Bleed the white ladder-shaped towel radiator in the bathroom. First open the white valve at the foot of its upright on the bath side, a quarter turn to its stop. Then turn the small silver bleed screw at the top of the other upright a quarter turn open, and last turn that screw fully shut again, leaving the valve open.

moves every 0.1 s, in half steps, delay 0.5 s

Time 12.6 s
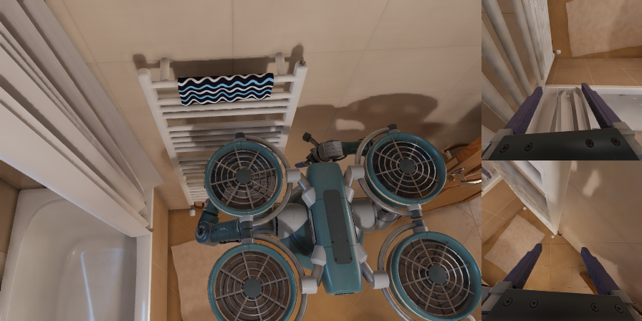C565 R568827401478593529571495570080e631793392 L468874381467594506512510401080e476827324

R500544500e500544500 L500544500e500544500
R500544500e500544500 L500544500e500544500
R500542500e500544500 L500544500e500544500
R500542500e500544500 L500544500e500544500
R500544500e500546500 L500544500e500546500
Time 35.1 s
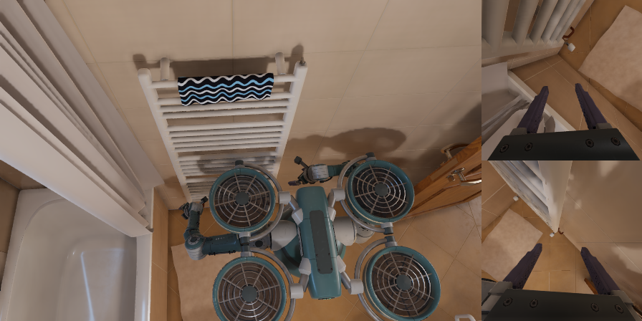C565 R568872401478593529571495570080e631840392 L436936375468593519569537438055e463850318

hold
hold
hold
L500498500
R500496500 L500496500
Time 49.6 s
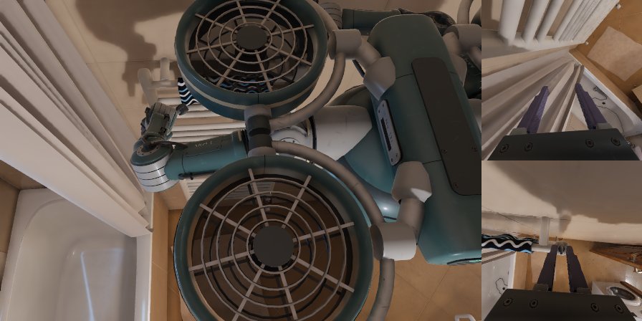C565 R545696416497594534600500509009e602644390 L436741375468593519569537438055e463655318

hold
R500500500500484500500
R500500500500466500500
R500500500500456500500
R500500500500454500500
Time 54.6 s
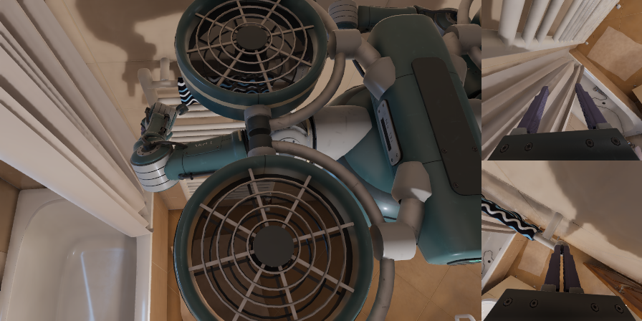C565 R545696416485594531590500543005e609643392 L436741375468593519569537438055e463655318

R500500500500528500500
hold
hold
hold
R500500500500506500513
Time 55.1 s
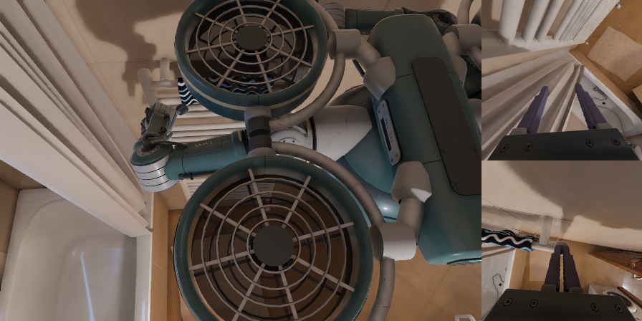C565 R545696416496594534599500511005e603643390 L436741375468593519569537438055e463655318

hold
hold
hold
hold
hold
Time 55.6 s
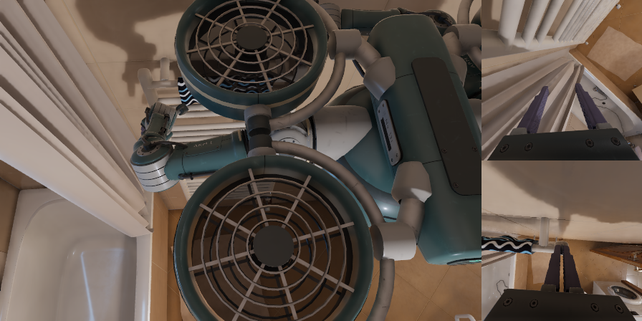C565 R545696416498594534600500506005e602643390 L436741375468593519569537438055e463655318

R502488494500500500514
R505468484
R514450473
R525444461e523464506
R536448454e533452506
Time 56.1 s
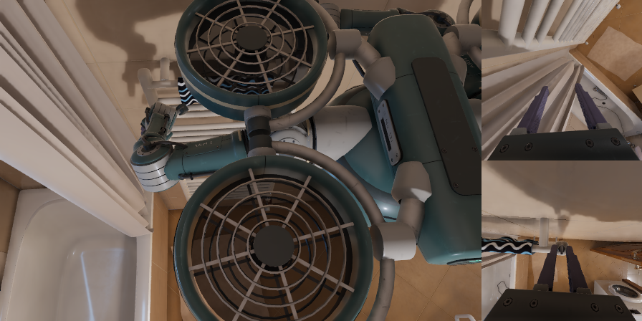C565 R545696416499594534600500504022e601643390 L436741375468593519569537438055e463655318

R544460450e538470507
R544472453e531494506
R542482459
R531488471
R518496486
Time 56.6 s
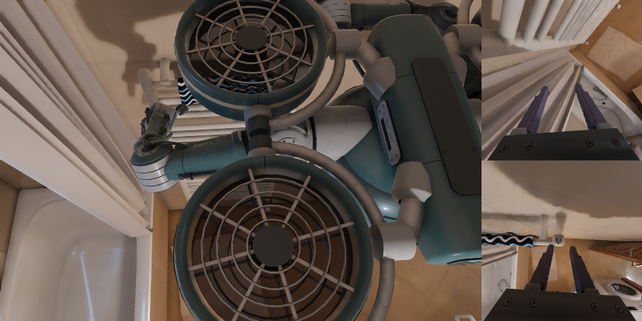C565 R549685409498594535600501504032e606636391 L436741375468593519569537438055e463655318

hold
hold
hold
hold
hold
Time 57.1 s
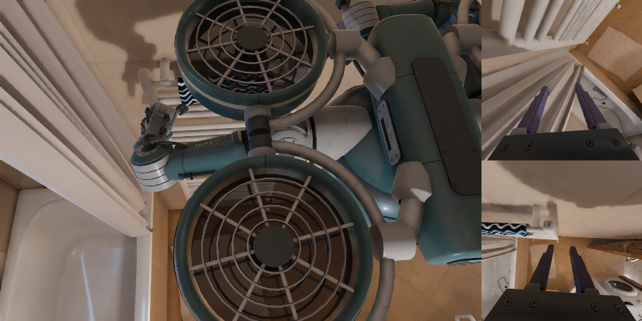C565 R558681401498594535600500504032e612635392 L436741375468593519569537438055e463655318

hold
hold
hold
hold
hold
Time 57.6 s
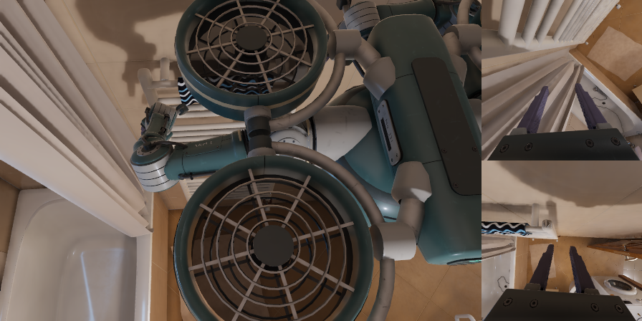C565 R558681401499594534600500504032e612635392 L436741375468593519569537438055e463655318

hold
hold
hold
hold
hold
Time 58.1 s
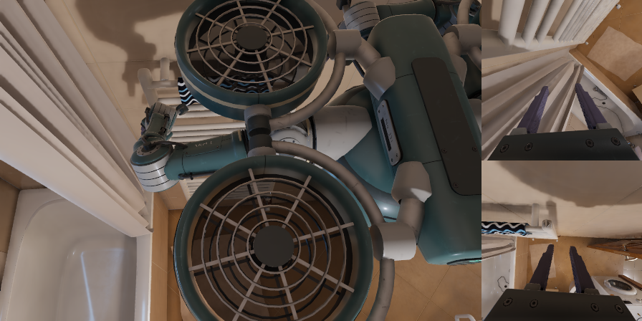C565 R558681401499594534600500504032e612635392 L436741375468593519569537438055e463655318

hold
hold
hold
hold
hold
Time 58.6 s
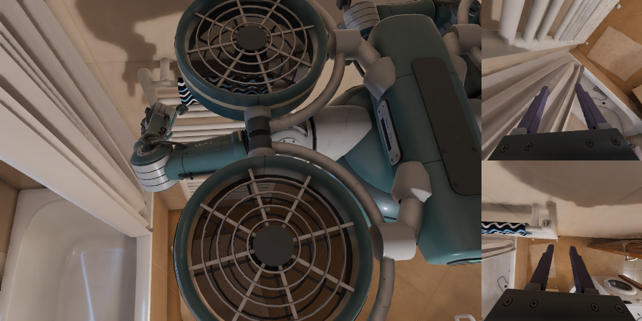C565 R558681401499594534600500504032e612635392 L436741375468593519569537438055e463655318

done
